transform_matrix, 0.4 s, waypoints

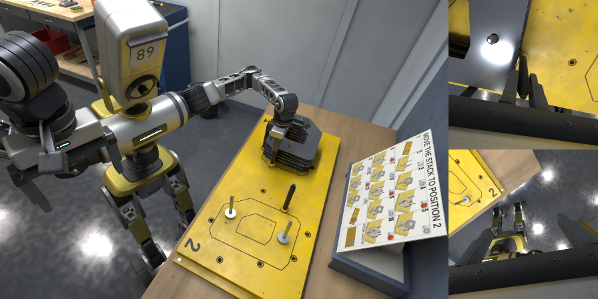R 333 -228 466, 0 0 -100, 0 -100 0, 110. L 307 420 132, -2 5 -100, 35 -94 -5, 18. Base. Camera 675 -241 814, -50 50 -70, 68 73 4
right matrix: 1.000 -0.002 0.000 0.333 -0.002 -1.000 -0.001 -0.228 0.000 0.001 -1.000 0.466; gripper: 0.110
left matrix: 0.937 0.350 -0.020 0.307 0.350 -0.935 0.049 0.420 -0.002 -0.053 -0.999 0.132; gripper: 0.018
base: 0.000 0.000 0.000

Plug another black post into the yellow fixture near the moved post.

right matrix: 1.000 -0.002 0.001 0.332 -0.002 -1.000 0.000 -0.229 0.001 0.000 -1.000 0.465
left matrix: 0.936 0.346 -0.062 0.314 0.351 -0.920 0.175 0.401 0.004 -0.186 -0.983 0.138; gripper: 0.000
